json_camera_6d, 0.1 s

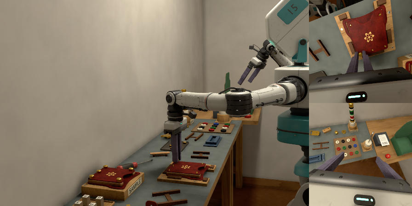R 561 -133 1992, -40 77 50, 66 -14 74, 128. L 94 234 1370, 4 99 16, -49 16 -85, 17. Base. Camera 1338, -4 -99 -16
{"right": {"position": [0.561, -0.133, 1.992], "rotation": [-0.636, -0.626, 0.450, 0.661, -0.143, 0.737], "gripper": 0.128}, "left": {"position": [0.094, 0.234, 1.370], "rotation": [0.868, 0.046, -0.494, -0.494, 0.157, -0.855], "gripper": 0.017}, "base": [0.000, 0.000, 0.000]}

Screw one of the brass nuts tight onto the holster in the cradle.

{"right": {"position": [0.560, -0.133, 1.992], "rotation": [-0.636, -0.626, 0.450, 0.661, -0.143, 0.737], "gripper": 0.128}, "left": {"position": [0.094, 0.233, 1.370], "rotation": [0.766, 0.074, -0.638, -0.641, 0.147, -0.753], "gripper": 0.007}, "base": [0.000, 0.000, 0.000]}
